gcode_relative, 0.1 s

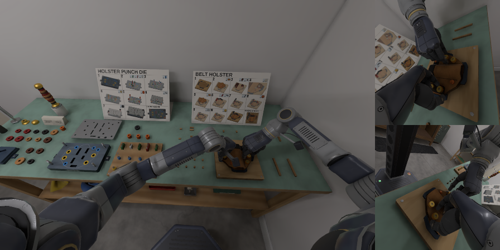R 465 -273 46, 0 1 -100, -35 94 1, 17, tips 16 25 124, 15 71 125, 7 43 70, -10 40 63, -21 39 58. L 454 -154 49, -1 0 -100, -65 76 0, 14, tips 16 -26 124, 16 -67 125, 7 -43 71, -10 -41 63, -22 -40 55. Base. Head 3 48. Camera 113 2 640, 67 4 -74, 5 -100 0

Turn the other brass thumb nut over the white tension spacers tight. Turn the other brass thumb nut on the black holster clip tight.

T1 G91 G1 X0.0 Y0.0 Z0.0 A0.0 B0.0 C0.0 S15.6
T1 M100 (index) -0.3 -1.2 0.0
T1 M100 (middle) 0.0 0.1 1.0
T1 M100 (ring) 0.0 0.2 1.2
T2 G91 G1 X0.0 Y0.0 Z0.0 A0.0 B0.0 C0.0 S15.0
T2 M100 (thumb) 0.2 1.2 -0.2
T2 M100 (index) -0.1 -1.6 0.1
T2 M100 (middle) -1.0 0.2 1.5
T2 M100 (little) -0.2 0.3 1.9
